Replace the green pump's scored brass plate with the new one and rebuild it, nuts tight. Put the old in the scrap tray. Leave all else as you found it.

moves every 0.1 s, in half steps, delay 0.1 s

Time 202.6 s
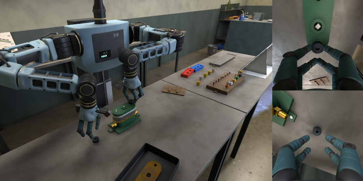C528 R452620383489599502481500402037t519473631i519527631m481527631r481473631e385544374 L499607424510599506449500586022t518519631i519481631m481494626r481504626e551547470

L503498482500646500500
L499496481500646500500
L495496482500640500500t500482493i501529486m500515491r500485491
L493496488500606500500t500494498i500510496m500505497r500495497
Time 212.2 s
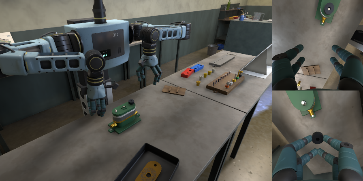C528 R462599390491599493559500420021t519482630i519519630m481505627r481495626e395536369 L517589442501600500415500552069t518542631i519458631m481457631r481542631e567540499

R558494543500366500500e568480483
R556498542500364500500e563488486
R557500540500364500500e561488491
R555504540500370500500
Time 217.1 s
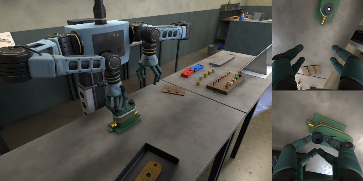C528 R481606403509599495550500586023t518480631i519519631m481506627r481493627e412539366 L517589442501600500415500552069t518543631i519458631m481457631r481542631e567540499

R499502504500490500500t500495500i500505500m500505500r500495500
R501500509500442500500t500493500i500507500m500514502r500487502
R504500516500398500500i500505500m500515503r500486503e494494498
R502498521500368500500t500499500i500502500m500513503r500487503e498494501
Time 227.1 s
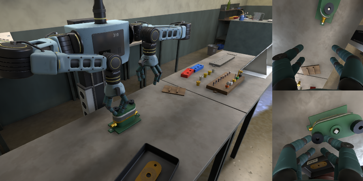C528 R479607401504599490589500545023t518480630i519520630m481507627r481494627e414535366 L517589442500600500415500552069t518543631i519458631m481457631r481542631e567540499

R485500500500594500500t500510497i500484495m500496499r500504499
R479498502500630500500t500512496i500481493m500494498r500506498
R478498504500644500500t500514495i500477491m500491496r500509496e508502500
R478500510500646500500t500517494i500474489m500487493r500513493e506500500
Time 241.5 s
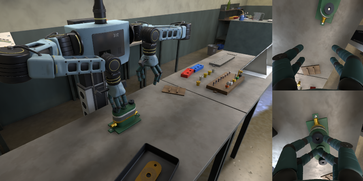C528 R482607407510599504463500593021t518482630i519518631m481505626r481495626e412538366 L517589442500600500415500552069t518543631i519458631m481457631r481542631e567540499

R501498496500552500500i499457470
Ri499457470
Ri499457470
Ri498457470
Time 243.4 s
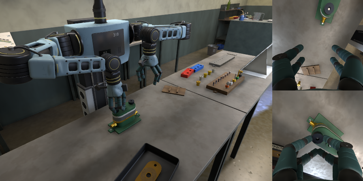C528 R482607404511599498523500597021t518482630i519518631m481505626r481496626e412539366 L517589442500600500415500552069t518543631i519458631m481457631r481542631e567540499

R497498497500542500500i497457470
Ri497457469
Rt501529485i497457470
Ri497457470
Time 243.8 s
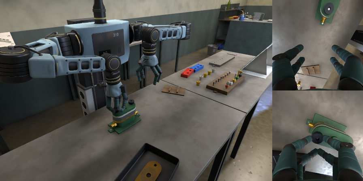C528 R481607403510599496543500590021t518481630i519518631m481505626r481496626e412538366 L517589442501600500415500552069t518543631i519458631m481457631r481542631e567540499

Ri497457470
R499498502500506500500i497457470
R498498501500516500500i496457470
R496498499500528500500i496457470
R496498499500538500500i496457470
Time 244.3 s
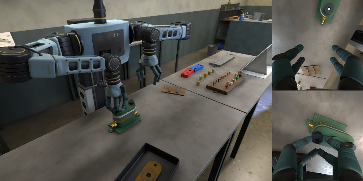C528 R481607403510599495546500589021t517481630i519519631m481505626r481496626e412538366 L517589442500600500415500552069t518543631i519458631m481457631r481542631e567540499

R496498499500540500500i496457469
R496498499500530500500i496457469
Ri496457470
Ri496457469
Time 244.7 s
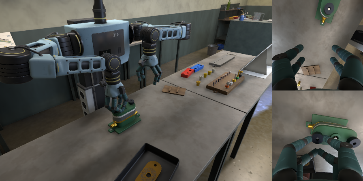C528 R481607402509599494562499578022t517481630i519519631m481505626r481496626e412539366 L517589442501600500415500552069t518543631i519458631m481457631r481542631e567540499

R499498502i496457469
Ri495457469
Rt501523490i498465480m500478486r500522486
Rt501508497i498487495m500492496r500508496
Rt500499500i500501500m500501500r500499500
Rt500497500i500503500m500503500r500497500
Rt500495500i500505500m500504500r500495500
Rt501494500i500506500m500512502r500487502
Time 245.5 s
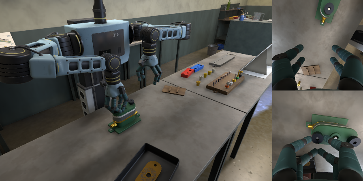C528 R481607402509599494563500578028t517478631i519522631m481508627r481493627e413539366 L517589442500600500415500552069t518543631i519458631m481457631r481542631e567540499

Rt502494500m500514503r500485503
Rt502499500i500502500m500513503r500486503
R499500502500494500500m500509502r500491502
R502500507500458500500m500506502r500495502
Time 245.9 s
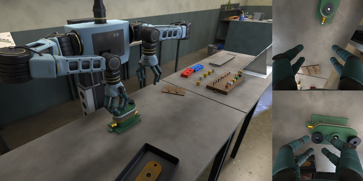C528 R481607402509599494563500577037t518473631i519526631m481521629r481479629e413539366 L517589442501600500415500552069t518543631i519458631m481457631r481542631e567540499

R505500512500418500500
R505500518500388500500r500498501e499496502
R504500520500376500500e498494499
R500498521500374500500e496494499
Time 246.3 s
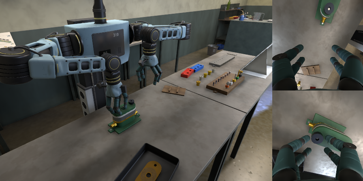C528 R482607404510599498521500598036t519474631i519526631m481525631r481475631e412539366 L517589442500600500415500552069t518543631i519458631m481457631r481542631e567540499

R496498520501374498500e498500501
R492500519501374498500e499500502
R490500518501372498500
R487498515500372500500
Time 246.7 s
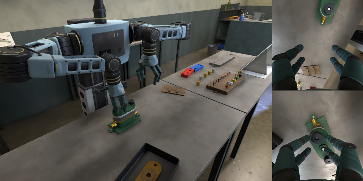C528 R481607408509599506449499586036t519474631i519526631m481525631r481475631e412538366 L517589442500600500415500552069t518543631i519458631m481457631r481542631e567540499

R485498514500374500500
R482498511500374500500e508498500
R483500507501380498500t500505500i500494500m500494500r500506500e506496500
R486500504501414498500t500503500i500496499m500496499r500504499
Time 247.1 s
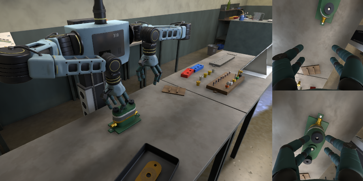C528 R479607410503599511407499536036t519474631i519526631m481525631r481475631e412539366 L517589442500600500415500552069t518543631i519458631m481457631r481542631e567540499

Rt500512497i500481494m500481494r500519494
R498500501500486500500t500504500i500496500m500495500r500504500
R499498502t500498501i500502501r500502501
Rt500502500i500497500m500501501r500499501
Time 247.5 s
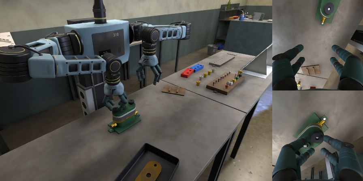C528 R477607410500599512400500499026t519478631i519521630m481514629r481486629e413538366 L517589442500600500415500552069t518543631i519458631m481457631r481542631e567540499

Rt500514495i500478491m500482492r500518492
Rt500526488i500463480m500467480r500534480
Rt500529485i500458473m500464475r500536475
Rm500473480r500527480
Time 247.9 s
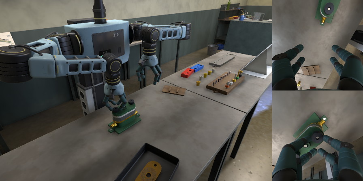C528 R477607410500599512400500499023t519480630i519519630m481505626r481495626e413538366 L517589442500600500415500552069t518543631i519458631m481457631r481542631e567540499

Rt500529485i500458472m500472479r500528479
Rt500528486i500458473
hold
hold
R506498495498546499500
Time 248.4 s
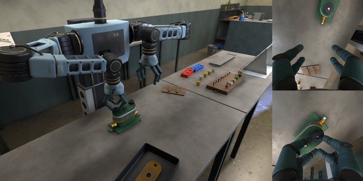C528 R477607411499599512400500499020t518481629i519518630m481505626r481495626e413538366 L517589442500600500415500552069t518543631i519458631m481457631r481542631e567540499

R512498493498590499500
R516498490498624499500
R515498484498634499500e492496500
R511498478498638499500
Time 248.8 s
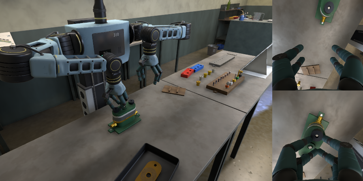C528 R481607411506599510416500555015t517483629i519514629m481505626r481495626e413539366 L518589443500600500414500552069t518543631i519458631m481457631r481542631e567540499

R503498470499638502500
R495498467499638502500
R489500467499638502500e499500502
R478498470498638501500t502521488i500468477r500527480e499496502
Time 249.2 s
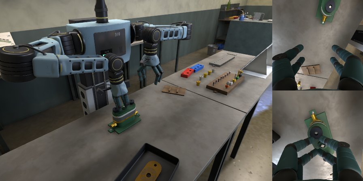C528 R485607408511599503481499598004t516489627i519509628m481505626r481495626e413539366 L519589443500600500414500552069t518543631i519458631m481457631r481542631e567540499

R471496472498630501500t503517491i500471480m500474482r500525483e501496502
R465496485499592504500t502514493i500476484m500476485r500524485e502500501
Rt502505499i500482490m500480490r500520490
R466500502501516504500t502497503i500488495m500486495r500513495
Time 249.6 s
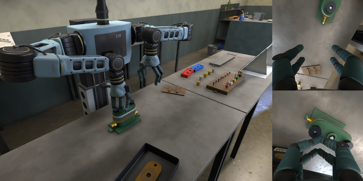C528 R486607403511599496540499592000t516500623i519506627m481505627r481495627e413539366 L518589442500600500415500552069t518543631i519458631m481457631r481542631e567540498

Rt503493504i500493497m500491497r500508497
Rt503490504i500497499m500495498r500505498
R467502505499502502500t503488505i500501500m500499500r500501500
R468502503499514502500t503487505i500502501m500501500r500499500
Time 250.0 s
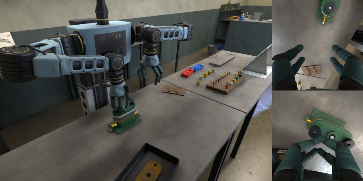C528 R485607403511599496542499591000t515500624i519507628m481506628r481494628e413539366 L518589442500600500415500552069t518543631i519458631m481457631r481542631e567540498

R466502500501528504500t503486506i500503501m500502501r500498501
R467502498501538504500t504485506i500503501m500503501r500498501
R467502498501540504500t504488506i500499501m500499501r500501501
R468502501501528504500t504486506i500502501m500504501r500496501
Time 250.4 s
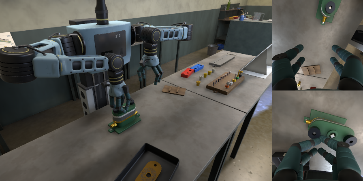C528 R485607402510599493558499581000t514501624i519511630m481508630r481492629e413539366 L518589442500600500415500552069t518543631i519458631m481457631r481542631e567540498

Rt504481508i500504502m500507502r500493502
R471502506501504504500t505476508m500507501
Rt505473509
Rt506469509i500501500
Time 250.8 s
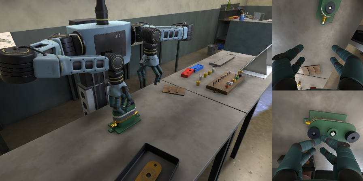C528 R485606402510599493564499577000t514501625i519515631m481514631r481486631e413539366 L518589442500600500415500552069t518543631i519458631m481457631r481542631e567540499

Rt507467509r500499500
R470504503t507464508
R479504502t508462508
R487504502t508459507
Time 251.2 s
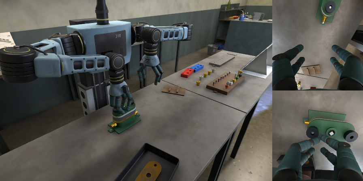C528 R486606403510599493564499577002t516497627i519515631m481515631r481485631e414539366 L519589443500600500415500552069t518543631i519458631m481457631r481542631e567540498

R490496499t508460506
R490486497t508461506
R485468495t508463505e506480502
R482458499
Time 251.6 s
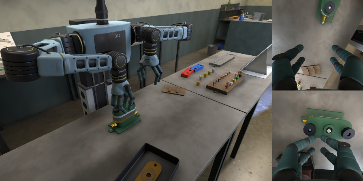C528 R487604402509599493564499577016t520483631i519515631m481515631r481485631e416538366 L518589442500600500415500552069t518543631i519458631m481457631r481542631e567540498

R481466501t506472502
Rt497513499
Rt494525498
Rt494525498
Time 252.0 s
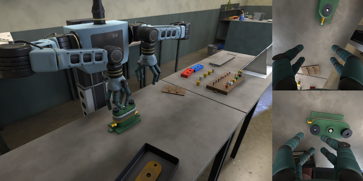C528 R484599402508599493563500577029t522470633i519515631m481515631r481485631e416535366 L517589442501600500415501552069t518543631i519458631m481457631r481542631e567540499

Rt497514498
hold
hold
R496498501
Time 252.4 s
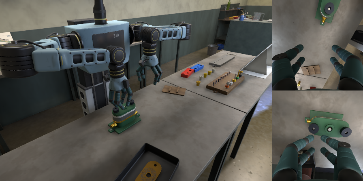C528 R485599402508599493563500577015t519484632i519515631m481515631r481485631e416535366 L517589442500600500415500552069t518543631i519458631m481457631r481542631e567540499

hold
hold
hold
hold
R478492489502484501500t499489500i500512500m500512500r500488500 L489502495t500488500i500512500m500512500r500489500
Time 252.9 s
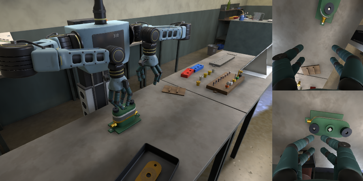C528 R485599402508599493563500577015t519484631i519515631m481515631r481485631e416535366 L517589442500600500415500552069t518543631i519458631m481457631r481542631e567540499

R458484475503464503500t499477500i500524500m500524500r500476500 L479504487502496499500
R429472453503440505500t500474500i500526500m500526500r500474500 L464510474505494497500t500488500i500512500m500512500r500489500
R408466439503422509500t500482499 L450512464507492496500t500498500i500504500m500503500r500497500
R394462430503410511500 L440516457507492496500t500490498i500515497m500515497r500485497
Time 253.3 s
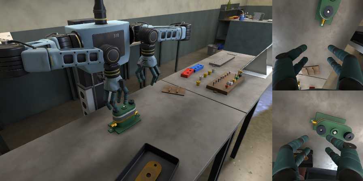C528 R477596397508600497544500590058t518462632i519536632m481536631r481464632e400537368 L514590439501600502413500550046t518531631i519469631m481468631r481532631e565540491

R394462430502408513500 L435516453507490496500t500497499i500504499m500504499r500495499
R409466441501420511500m500502500 L435520453507490496500t500488497i500517496m500518496r500482496
R428472455499436510500 L439522454506490495500t500502501i500497501m500498501r500502501
R458482475498460508500r500499500 L450530464505492497500
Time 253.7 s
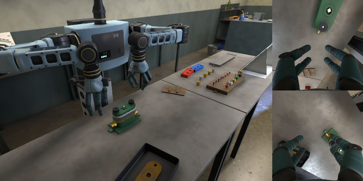C528 R460590385503600501494500600069t519457631i519542631m481542631r481458631e382540375 L503593431504600508411500545027t518523629i519479629m481479629r481521629e556541476

R480490490 L464536474503494497500t500505502
R494496498 L479538485
L489534495
L496522501
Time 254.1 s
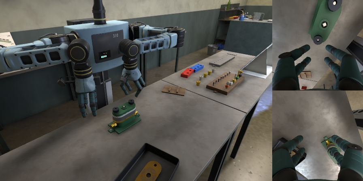C528 R456589382500600500481500598069t518457631i519542631m481542631r481457631e381540376 L497598426505599510409500542038t518527631i519474631m481474631r481526631e552543471

hold
hold
hold
L501500502500498500500
hold
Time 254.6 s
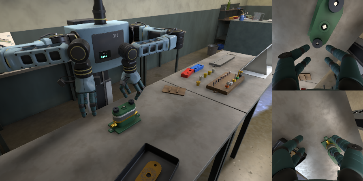C528 R456589382500600500482500598069t518457631i519542631m481542631r481457631e381540376 L496601426505599510409501542038t518527631i519473631m481474631r481527631e551544470

R503500503
R505500504
L499498504
hold
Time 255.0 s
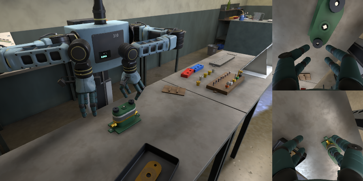C528 R457589382500600500482500598069t518457631i519542631m481542631r481457631e381540376 L496601426505599510409501541038t518527631i519473631m481474631r481527631e551544470

hold
hold
L501512502499500502500
L501524502
L501532502
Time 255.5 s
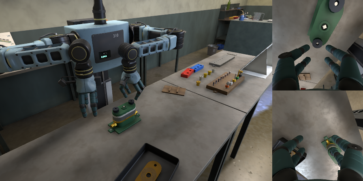C528 R457589382500600500482500598069t518457631i519542631m481542631r481457631e381540376 L496602426505599510409500541038t518527631i519473631m481474631r481527631e552545470

L501528504
L499520504
L499512504
hold
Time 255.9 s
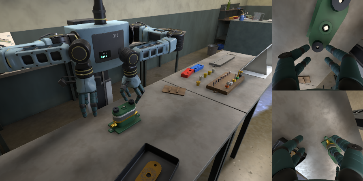C528 R457589382500600500482500598069t518457631i519542631m481542631r481457631e381540376 L496607426504599510409500541038t518527631i519473631m481474631r481527631e551547470

hold
hold
Lt500488500i500511500m500511500r500488500
hold
Lt500494500i500508500m500508500r500492500
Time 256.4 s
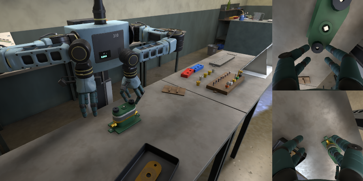C528 R457589382500600500482500598069t518457631i519542631m481542631r481457631e381540376 L496607426504599510409500541029t518522632i519477631m481477631r481523631e552547470

Lt500492497i500513496m500512496r500488496
Lt500481490i500530485m500526486r500474486
Lt500471483i500543472m500537474r500462473
Lt500471484m500530478r500470478
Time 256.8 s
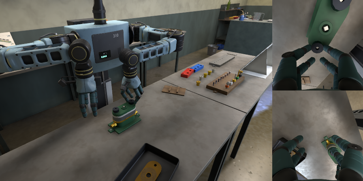C528 R457589382500600500482500598069t518457631i519542631m481542631r481457631e381540376 L496607426505599510409500541023t518519631i519480631m481494626r481506626e551547470

Lt501470484i500544472m500527481r500473480
hold
Li500544471
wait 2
L502498501499520502500
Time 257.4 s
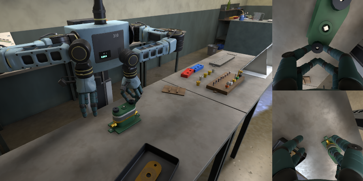C528 R457589382500600500482500598069t518457631i519542631m481542631r481457631e381540376 L496607426505599510409500542022t519518630i519480631m481495626r481505626e551547470

L506498500499542502500
L507498496499558502500
L507498496498558499500
L505498497498542499500
